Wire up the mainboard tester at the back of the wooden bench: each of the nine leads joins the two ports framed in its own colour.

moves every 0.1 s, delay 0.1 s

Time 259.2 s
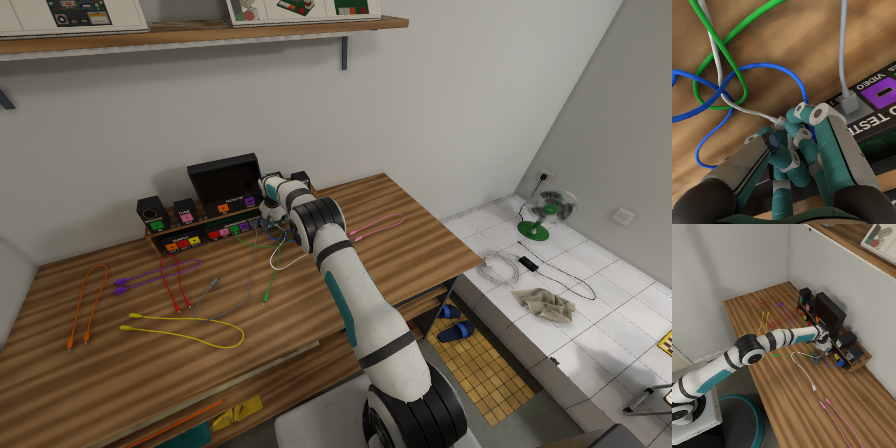C542 R436684456485594530458466584019t500528600i520492647m510501648r488509650l480494647e491591352

hold
hold
hold
hold
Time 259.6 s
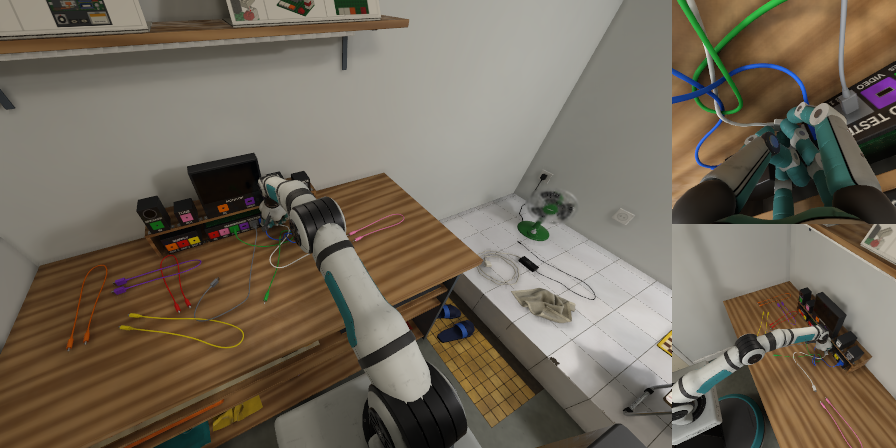C542 R436684456485594530458466584017t500528600i520493647m506497646r491511650l480494647e491591352

hold
Rr506493496
Rr507493496
hold
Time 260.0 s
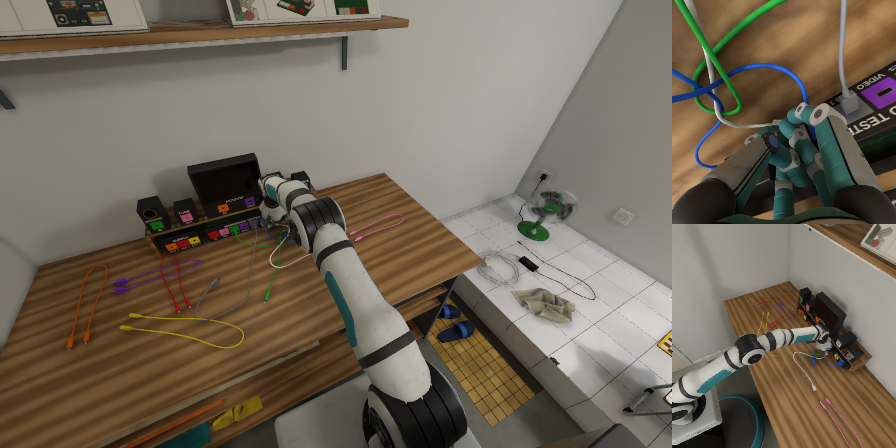C542 R436684456485594530458466584017t500528600i520493647m505496645r491512650l480494647e491591352

Rm498505502
R502499498
R504499497r505492496
R506499496500502500500
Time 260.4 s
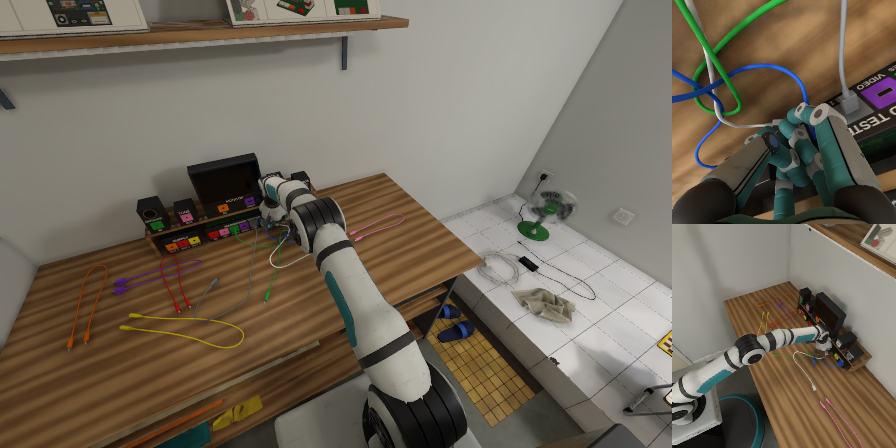C542 R436684456485594530458466584016t500528600i520493647m505496645r493512650l480494647e491591352

R507500496500505500500
R507502497500507500500
R507502498500507500500
R508501498500507500500
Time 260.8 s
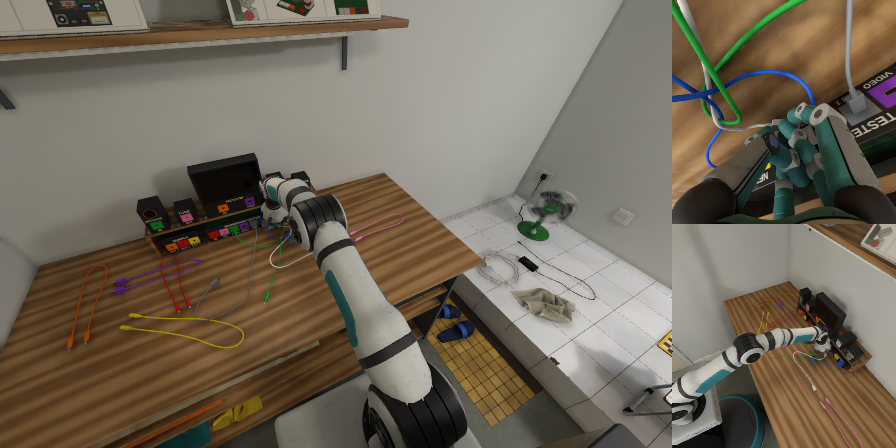C542 R438685455487594531463466587016t500528600i520493647m505495645r492511650l480494647e492588352

R508501497500507500500
R508502497500507500500
R508502497500507500500
R508502498500507500500
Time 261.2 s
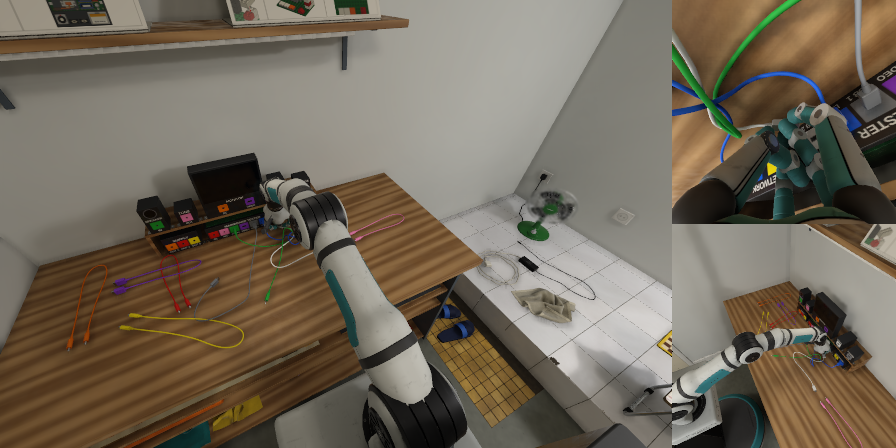C542 R441686454490594532471466590016t500528600i520493647m505495645r492511650l480494647e492587351

R508501498500507500500
R505501498500505500500
R503499499
hold
